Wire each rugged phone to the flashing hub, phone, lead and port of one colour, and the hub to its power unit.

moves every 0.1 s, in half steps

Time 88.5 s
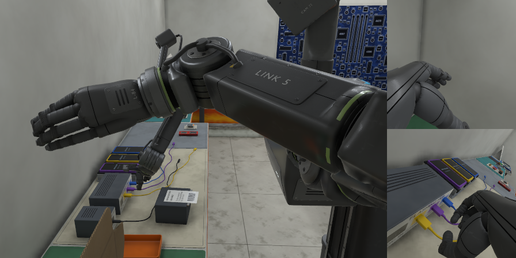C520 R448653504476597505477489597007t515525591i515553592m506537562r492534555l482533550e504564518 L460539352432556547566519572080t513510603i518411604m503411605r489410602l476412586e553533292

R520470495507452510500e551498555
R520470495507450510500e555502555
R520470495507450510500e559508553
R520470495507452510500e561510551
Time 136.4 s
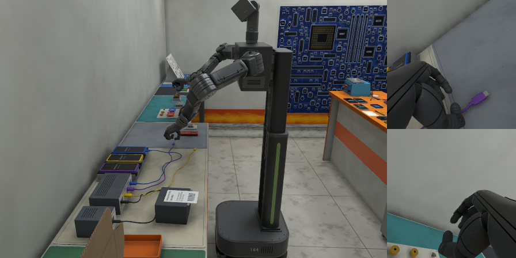C520 R467624777450584522428446544007t515525591i515553592m506537562r492534555l482533550e553565805 L470665646499599514600501498010t515476590i515445591m506463562r492466555l482467550e511577580

hold
hold
hold
L502514508494500500500
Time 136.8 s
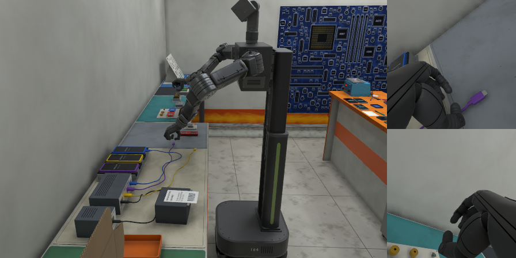C520 R467624777450584522428446544007t515525591i515553592m506537562r492534555l482533550e553565805 L470665646501599514600500497010t515476590i515445591m506463562r492466555l482467550e511577580

L505530516488500501500
L505544520486500501500
L505546518
L503538512
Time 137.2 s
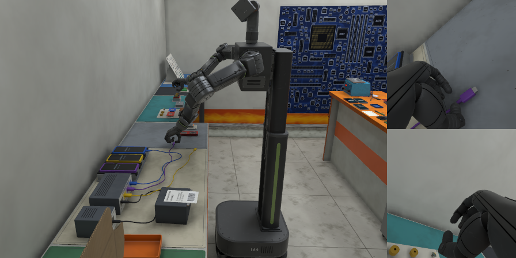C520 R467625777450584522428446544007t515525591i515553592m506537562r492534555l482533550e553565805 L470672648500600508600500497010t515476590i515445591m506463562r492466555l482467550e509581585

L502528504
L502516502
hold
hold
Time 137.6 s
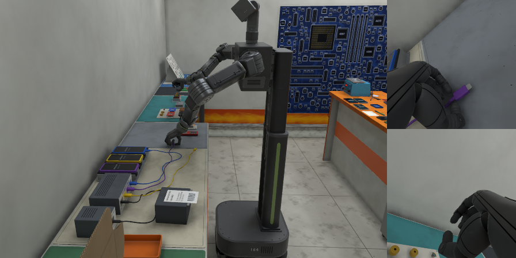C520 R468624777450584522428446544007t515525591i515553592m506537562r492534555l482533550e553565805 L470675649500600507600500497010t515476590i515445591m506463562r492466555l482467550e508584587

hold
L502500498t500497500i500502500
Lt500495500i500504500
hold
Li500504500
Li500504500
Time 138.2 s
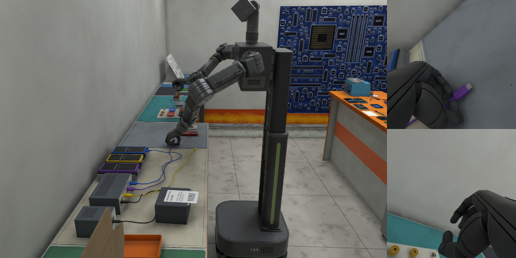C520 R467624777450584522428446544007t515525591i515553592m506537562r492534555l482533550e553565805 L470675649500600507600500497003t515472590i515448591m506463562r492466555l482467550e508584587

Li500504500
Lt500499500i501504500
Lt500497500i501504500
Li501504500
